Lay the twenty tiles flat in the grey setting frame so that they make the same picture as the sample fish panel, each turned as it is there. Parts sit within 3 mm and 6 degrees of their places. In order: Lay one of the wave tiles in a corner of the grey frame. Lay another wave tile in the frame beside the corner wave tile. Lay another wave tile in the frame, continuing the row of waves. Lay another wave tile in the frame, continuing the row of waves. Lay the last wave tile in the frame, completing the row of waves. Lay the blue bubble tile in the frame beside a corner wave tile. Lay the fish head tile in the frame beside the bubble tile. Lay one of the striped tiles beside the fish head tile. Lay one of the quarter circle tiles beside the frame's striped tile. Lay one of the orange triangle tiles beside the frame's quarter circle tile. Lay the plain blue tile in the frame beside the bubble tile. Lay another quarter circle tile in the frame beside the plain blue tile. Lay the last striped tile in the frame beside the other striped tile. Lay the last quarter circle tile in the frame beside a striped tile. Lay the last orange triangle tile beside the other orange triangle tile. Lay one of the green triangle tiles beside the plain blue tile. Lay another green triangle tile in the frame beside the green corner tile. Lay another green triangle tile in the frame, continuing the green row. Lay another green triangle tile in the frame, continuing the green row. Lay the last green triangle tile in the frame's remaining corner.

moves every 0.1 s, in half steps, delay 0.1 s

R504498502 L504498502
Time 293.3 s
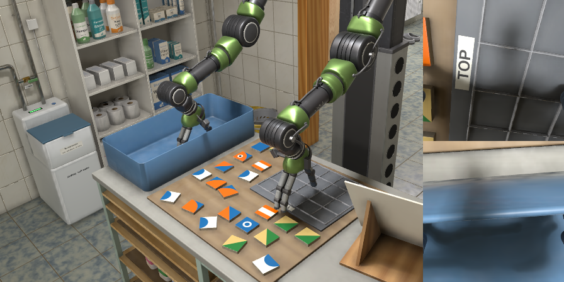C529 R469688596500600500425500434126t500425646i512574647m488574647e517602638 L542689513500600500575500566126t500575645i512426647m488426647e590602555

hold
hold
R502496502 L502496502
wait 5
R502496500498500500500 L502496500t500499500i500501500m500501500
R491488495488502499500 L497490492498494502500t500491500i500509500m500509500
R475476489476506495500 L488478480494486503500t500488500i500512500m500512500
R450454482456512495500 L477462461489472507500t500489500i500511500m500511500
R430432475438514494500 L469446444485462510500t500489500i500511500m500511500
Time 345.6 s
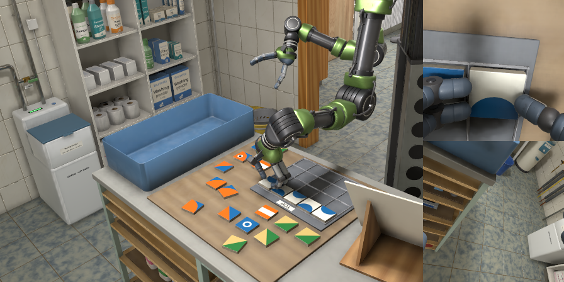C529 R542668703420550467441443556126t500425646i512574647m488574647e650653693 L526694537499600501440498580036t500527629i512474631m488474631e600652579

hold
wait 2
L502500502t500496498i500503499m500503499
L502498502t500499500i500501500m500501500
L502496502t500502500i500498500m500498500
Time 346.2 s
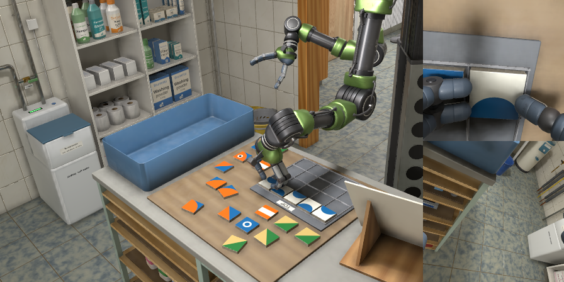C529 R542668703420550467441443556126t500425646i512574647m488574647e650653693 L525694537499600501440498580036t500527629i512474630m488474630e600652579

L502494500t500503500i500497500m500497500
L502488500500500500500t500505500i500495500m500495500
L502480498t500511508i500489508m500489508
L496468485t500508508i500493508m500493508
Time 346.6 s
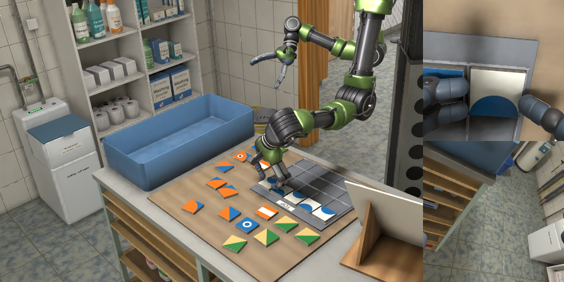C529 R542668703420550467441443556126t500425646i512574647m488574647e650653693 L525693537499600501440498580043t500531630i512470631m488470631e600652579

L488460468500498500500t500507508i500494507m500494507
L473460440500496500500i500497503m500497503
L462466417m500498502
L452476395500496500500i500499501
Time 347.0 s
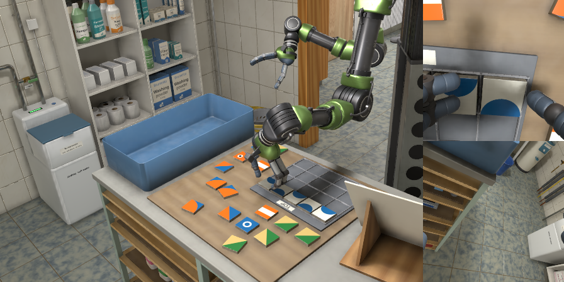C529 R542668703420550467441443556126t500425646i512574647m488574647e650653693 L522687531499600501439498579061t500540639i512462639m488462639e596651575

L448484383500494500500
L446494379500494500500
L448502379500494502500
L453514389498494502500
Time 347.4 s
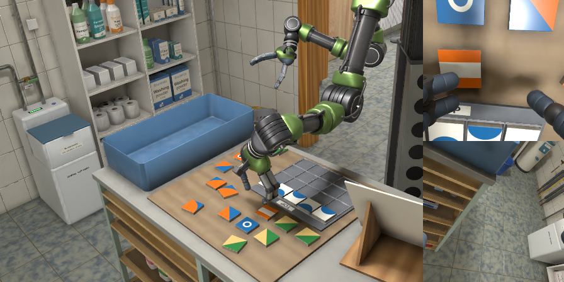C529 R542668703420550467441443556126t500425646i512574647m488574647e650653693 L513685510499600502437498577062t500540639i512461640m488461640e585643560

L459524404
L470532432
L481532455498498502500
L493524479
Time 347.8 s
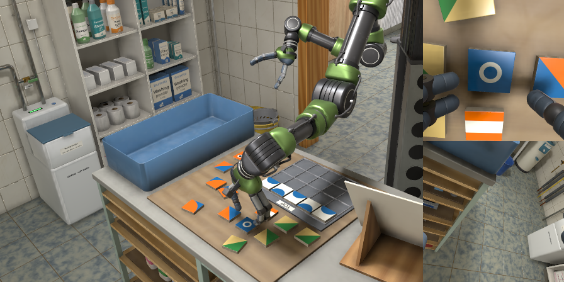C529 R542668703420550467441442556126t500425646i512574647m488574647e650653693 L506690494499600502435498576062t500540639i512461640m488461640e575632546

L497510492
hold
hold
hold
